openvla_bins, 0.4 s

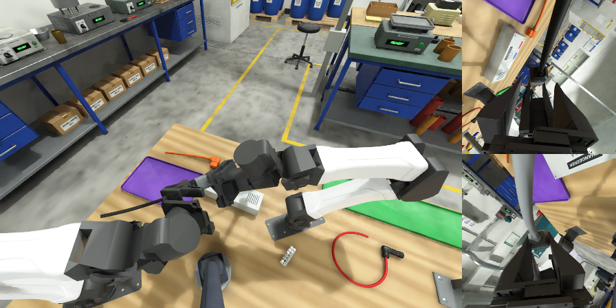R -55 70 533, -86 22 46, 33 93 18, 34. L -113 101 487, 33 -40 86, -21 -92 -34, 62. Camera 640, 0 -63 -77

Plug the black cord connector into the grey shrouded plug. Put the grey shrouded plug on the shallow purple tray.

111 133 152 107 155 141 82 101 116 82 103 134 82 210
